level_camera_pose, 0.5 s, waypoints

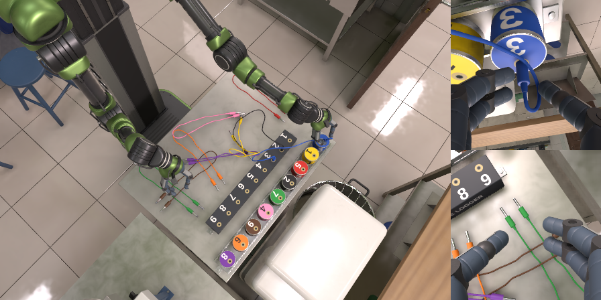R -165 1188 268, 15 87 -47, -93 -3 -37, 35, tips 0 -27 146, 12 26 146, -12 26 146. L 436 1262 503, 41 85 -33, 81 -17 57, 25, tips 0 22 145, 12 -20 146, -12 -21 146. Base. Camera 1369, 1 94 33, 100 -1 0
R459797317515587453407497463035t500500500i500500500m500500500 L609815376541585467581483557025t500500500i500500500m500500500 B500500500

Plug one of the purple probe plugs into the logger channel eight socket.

R460802326529562427455442433035i500501500 L604800378538586465577492563036t500507500i500493500m500493500
